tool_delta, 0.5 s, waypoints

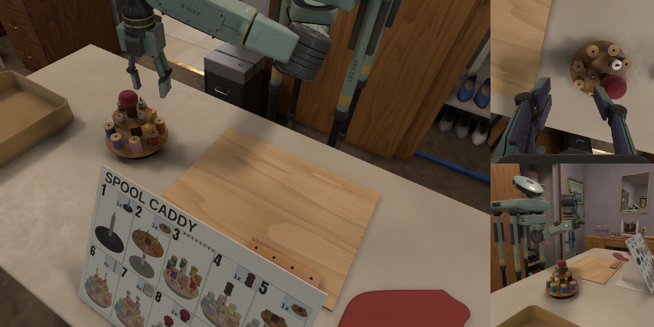R -203 481 690, 0 100 0, -97 0 22, 60. Base. Camera 709, 4 73 68, 100 -5 0

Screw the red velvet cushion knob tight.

R515426494501500500500 B500500500
